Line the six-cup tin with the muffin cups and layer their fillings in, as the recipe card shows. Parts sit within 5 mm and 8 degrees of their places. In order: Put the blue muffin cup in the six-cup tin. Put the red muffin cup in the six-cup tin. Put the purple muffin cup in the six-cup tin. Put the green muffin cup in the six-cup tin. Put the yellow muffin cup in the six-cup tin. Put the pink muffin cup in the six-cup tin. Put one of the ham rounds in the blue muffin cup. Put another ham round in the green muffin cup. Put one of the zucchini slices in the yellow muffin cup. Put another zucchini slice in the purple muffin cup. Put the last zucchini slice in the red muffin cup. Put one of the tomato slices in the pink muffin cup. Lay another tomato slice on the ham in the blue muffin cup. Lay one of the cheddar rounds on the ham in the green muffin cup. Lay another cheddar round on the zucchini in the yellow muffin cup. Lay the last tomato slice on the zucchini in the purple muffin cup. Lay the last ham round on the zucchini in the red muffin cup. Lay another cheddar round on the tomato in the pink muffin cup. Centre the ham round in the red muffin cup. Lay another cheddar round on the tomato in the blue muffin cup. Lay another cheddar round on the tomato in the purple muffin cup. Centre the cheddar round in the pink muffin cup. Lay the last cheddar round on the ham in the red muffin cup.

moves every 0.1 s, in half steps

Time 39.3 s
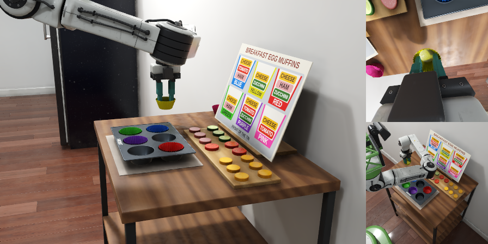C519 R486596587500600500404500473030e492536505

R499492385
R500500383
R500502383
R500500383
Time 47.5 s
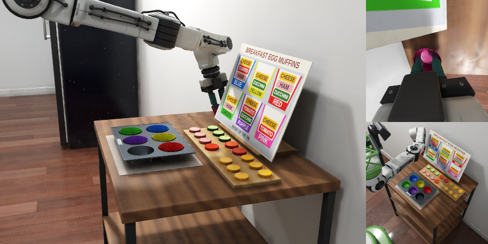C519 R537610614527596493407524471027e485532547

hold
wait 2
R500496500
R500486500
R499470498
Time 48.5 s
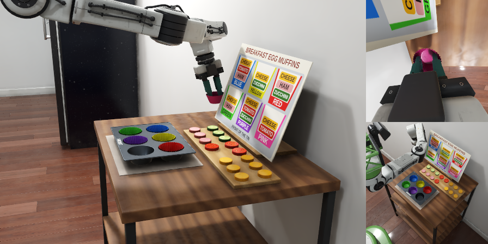C519 R530597610528596493407525471028e490527538

R420478440
R419492434499502503500
R424498426499506503500
R427500420498508504500
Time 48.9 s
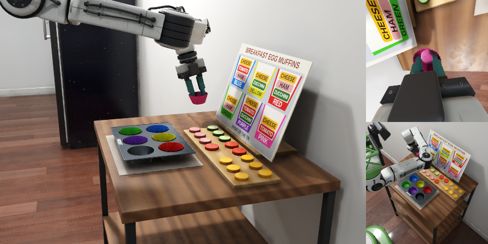C519 R515594598527596493407525473028e494528520

R434502416498510504500
R439502413498512504500e497518421
R445500407498512504500
R448502405498512505500
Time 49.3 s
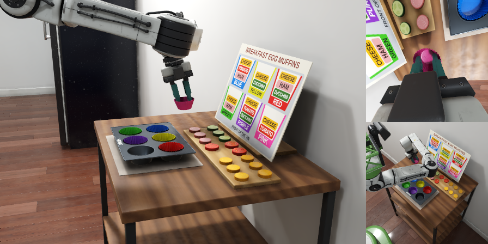C519 R502594579525596490405523480028e494531503

R455502404500512504500
R456502403499512503500
R460500401498512504500e475510411
R463500399498512505500
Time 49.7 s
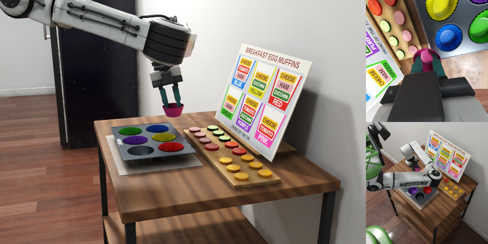C519 R492594556522597488403520489028e490532483

R466502400498512505500
R464500401499512503500
R464500401499512503500
R465500398499510503500
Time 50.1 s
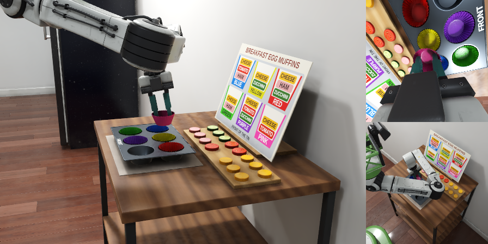C519 R485595535519597487402518497029e481531463

R464500401498510504500e437492405
R463500402498510505500e427492408
R460502405500510504500
R460504410499508503500
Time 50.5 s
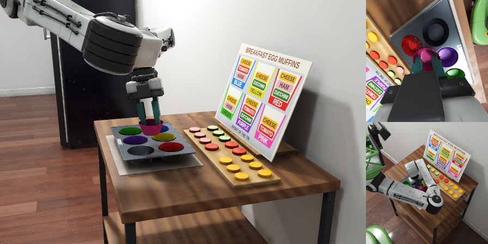C519 R477595514515598485401516504029e465529443

R462510425498506501500
R470514443
R480516465
R490516483
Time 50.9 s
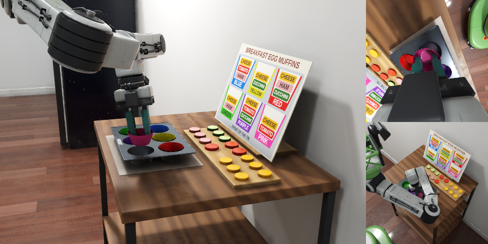C519 R472598503515598485401516506029e453526432

hold
hold
R500500500
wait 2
R501508502
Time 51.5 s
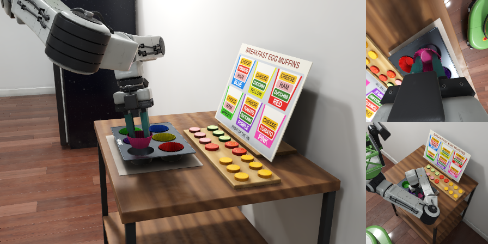C519 R471599503515598484401516506029e452526431

R503518501
R503530501e493522499
R500538500
R500536500
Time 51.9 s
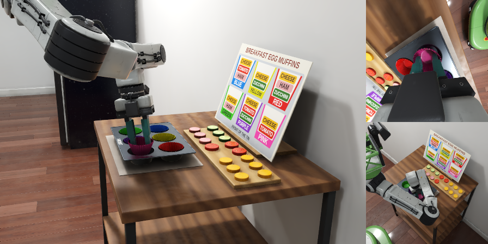C519 R472605503514598484401516506029e451530432

R500530500
R500520500
R500512500
R500504500
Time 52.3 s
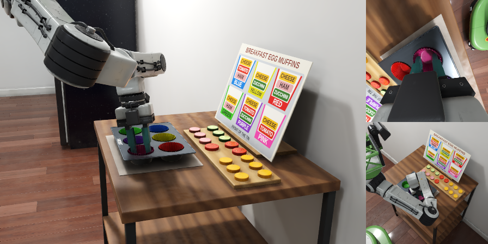C519 R472610503515598484401516506029e451533433

hold
R500500500500500500490
hold
hold
hold
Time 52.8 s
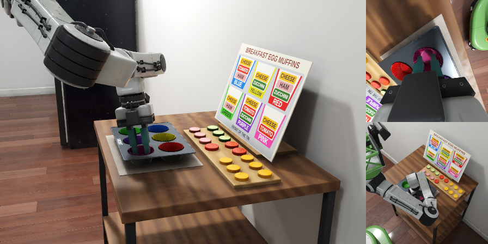C519 R472610503515598484401516506019e451532433

hold
hold
R500496500
R500486500
R500472500501498502530
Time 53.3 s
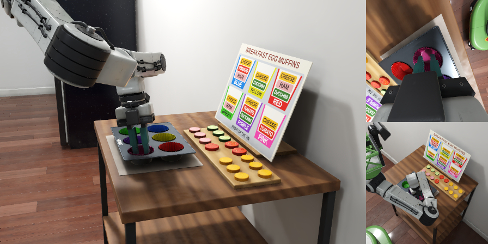C519 R472609503514598484401516506019e451532433

R506456506503496501500
R514446513504494502500
R534452536505490504500e536482519
R555466556506486506500e556494537
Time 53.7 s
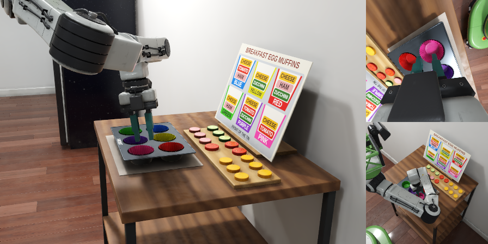C519 R475599507513598488401514502031e455527433

R568484567507484508500e565502550
R572494570507482508500e565502553
R573498571507482508500e561506559
R573498571507482508500e556510562
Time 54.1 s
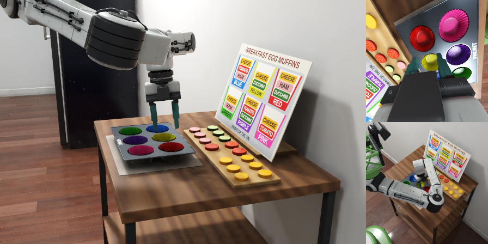C519 R488597519509599493401509491049e469527445

R573500571507482508500e553506562
R571502572507482508500e552504567
R570506571505484509500e548506569
R567510565504486507500e541510569
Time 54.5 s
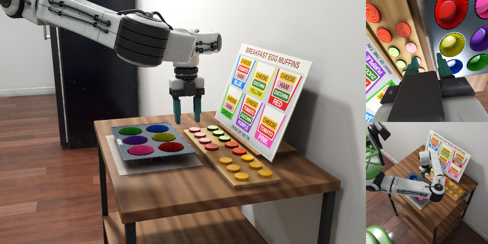C519 R506597537502600498403502477049e480528460

R553520553505490504500
R538528538
R521528520500498500500
R508520507
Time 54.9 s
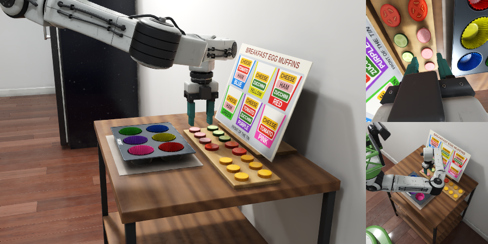C519 R514602545499600500404499473049e484531470

R503510501
hold
hold
hold
hold
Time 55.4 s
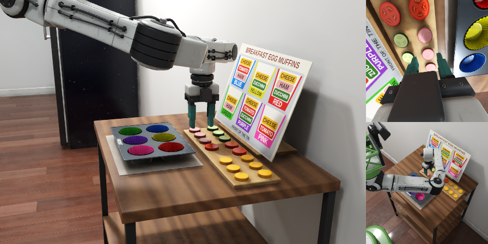C519 R515604545500600500404500472049e484532470

R497510499
R495520498
R495528498
R497530499
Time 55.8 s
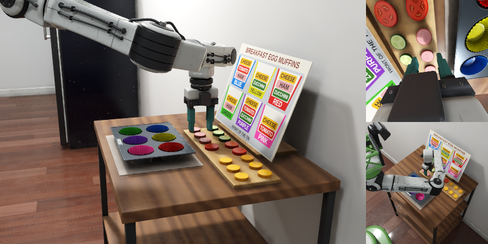C519 R514607545500600500404500472049e484534470

R500524500
R500514500
hold
hold
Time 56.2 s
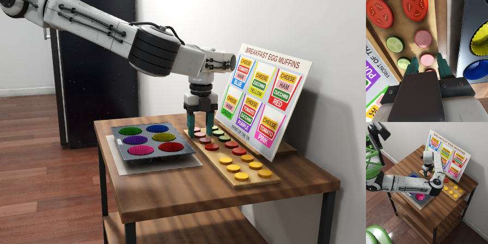C519 R514611545500600500404500472049e483536471

R500500500502500499497
R500500500500500500496
R500498500500500500500
hold
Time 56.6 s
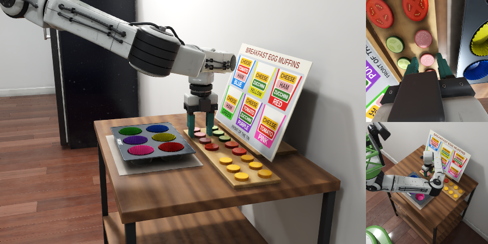C519 R514611545500600500404500472049e483536470

hold
R500500500500500500497
hold
R498500501500500500497
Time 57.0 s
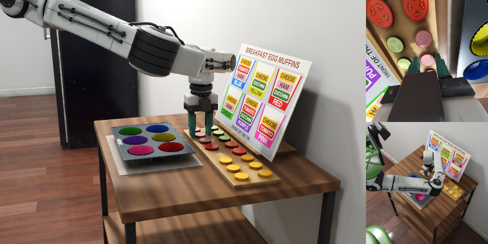C519 R514611545500600500404500472042e483536470

hold
R500500500500500500497
hold
R500500500500500500497
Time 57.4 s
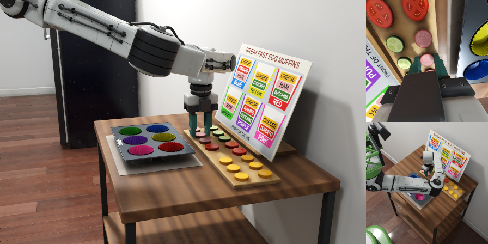C519 R514611545500600500404500472036e483536470

hold
hold
R499496498
R499486498
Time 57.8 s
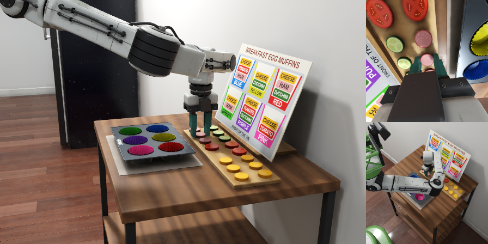C519 R514611545500600500404500472034e483536470

R496472500
R479454503
R456444504
R426456508
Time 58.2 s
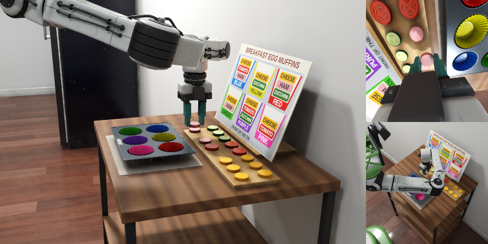C519 R509603546500600500404500472034e484531468

R402474510e491504484
R393492510
R399504509
R419518507
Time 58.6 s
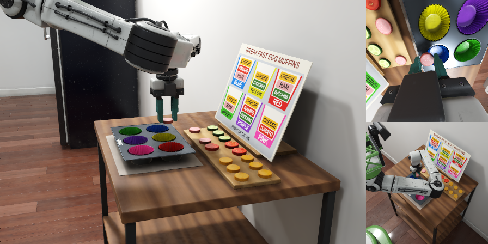C519 R486600548501600500404501472034e482533466

R443526505
R470526503
R489522501
R498512501
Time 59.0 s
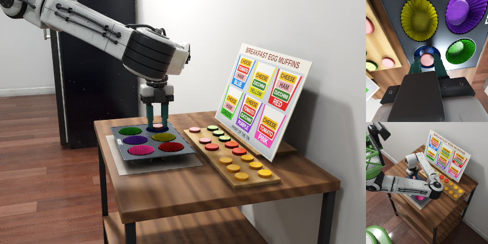C519 R481605548500600500404500472034e481537466

hold
hold
R500500500500500500515
hold
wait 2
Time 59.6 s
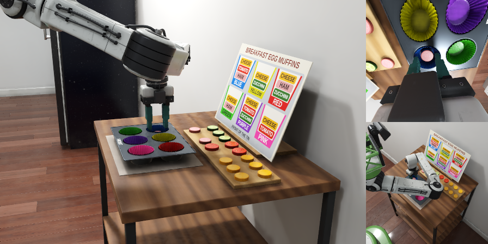C519 R481606548500600500404500472045e481537466

hold
hold
R500498500
R503488501
R508480502
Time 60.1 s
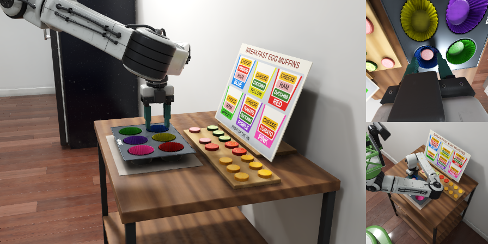C519 R481605548500600500404500472049e481536466

R528474509
R553474516e513486515
R575482522e516492528
R587492527e520490535
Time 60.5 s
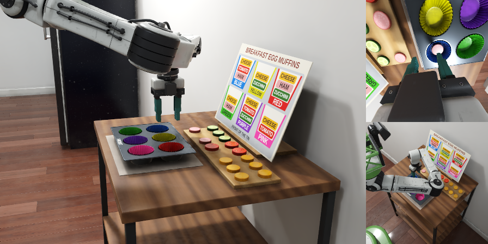C519 R491600551500600500404500472049e484534470

R585500528e521490537
R576504524e518492536
R562510520e512500530
R547514514
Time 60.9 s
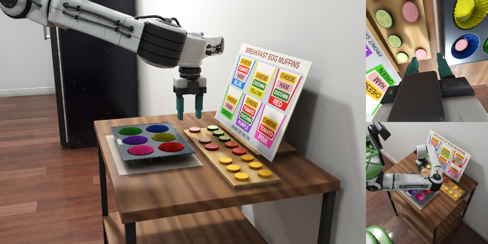C519 R507601557500600500404500472049e488532477

R526514508
R512512505
R504508502
hold
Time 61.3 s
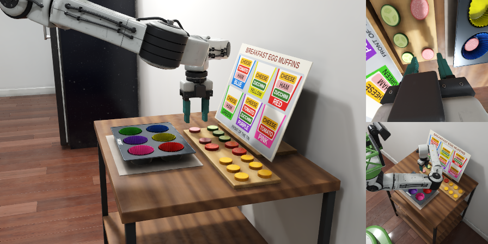C519 R511604558500600500404500472049e488533480

hold
R497510499
R495520498
R496528498
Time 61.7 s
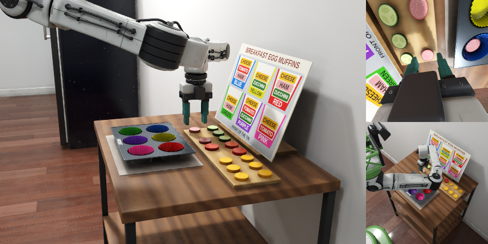C519 R510606558500600500404500472049e488534480

R499528498
R498524501
R498514501
R500506500
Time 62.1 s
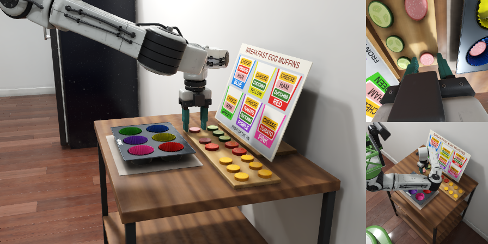C519 R510611558500600500404500472049e487537480

hold
hold
R500500500500500500497
R500500500500500500496
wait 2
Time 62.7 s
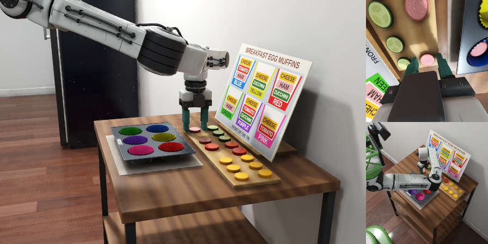C519 R510611558500600500404500472049e487537480

hold
R498498501500500500497
hold
R500498500500500500497
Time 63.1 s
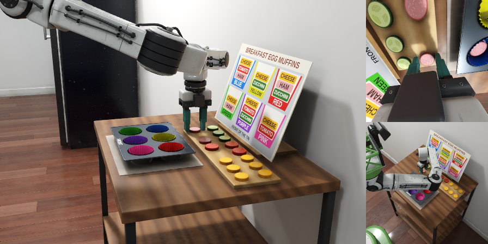C519 R510611558500600500404500472042e487537480

hold
R499500498500500500497
hold
R500500500500500500497
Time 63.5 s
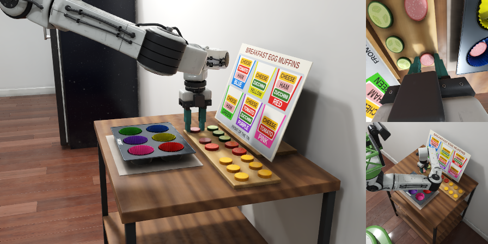C519 R510611558500600500404500472036e487537480

hold
hold
R500498500
R500488500
R497474499
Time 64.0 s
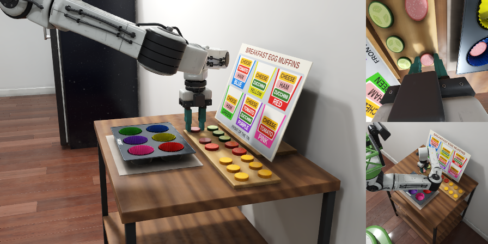C519 R510610558500600500404500472034e487536480

R483456494
R464446489
R436454481e490488466
R414470475
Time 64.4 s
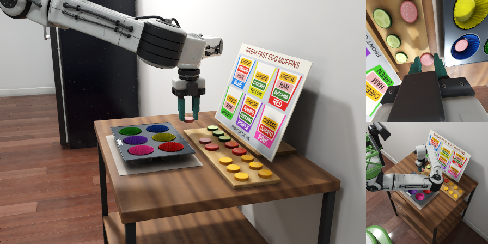C519 R503601555500600500404500472034e487532475

R401486471
R397496469
R394500468
R397500469e478516469
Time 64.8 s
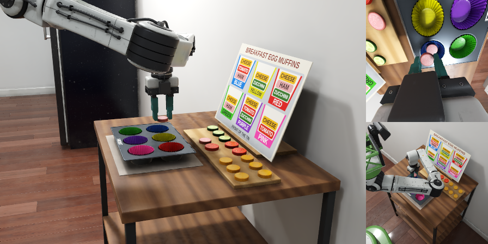C519 R482599549501600500404501472034e482533467

R403504470e477522476
R412510474
R431518480
R453526486
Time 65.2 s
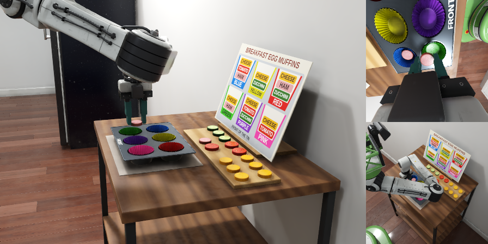C519 R463601543500600500404501472034e478538462

R475526493
R492520498
R499510498
R500504500
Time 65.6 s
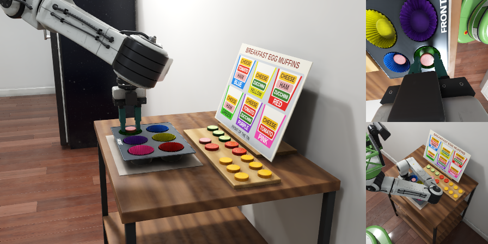C519 R460606542500600500404500472034e477540462

hold
hold
hold
R500498500500500500514
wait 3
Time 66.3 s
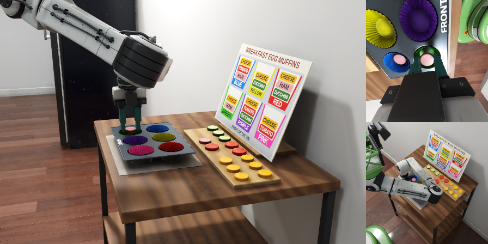C519 R460606542500600500404500472039e477540462

hold
hold
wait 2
R500494500
R503484501
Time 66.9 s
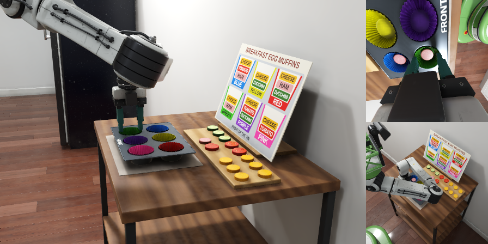C519 R460605542500600500404500472048e477540462

R519472505
R544464512
R569470520e517478513
R587482527e517484518
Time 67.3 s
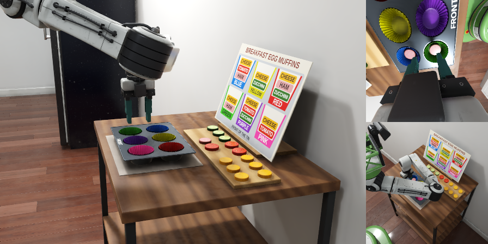C519 R469599545500600500404500472048e480535463

R597492530e519486526
R603496531e522486531
R603498531
R602500529
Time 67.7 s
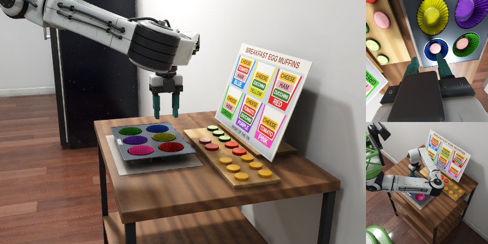C519 R490598551499600500404499472048e484532470

R600500530
R600500530
R597502530
R592506528
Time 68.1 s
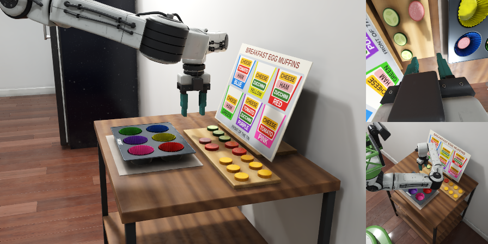C519 R511598558499600500404499472048e489530479

R577512523
R558520517
R538522511
R519520505
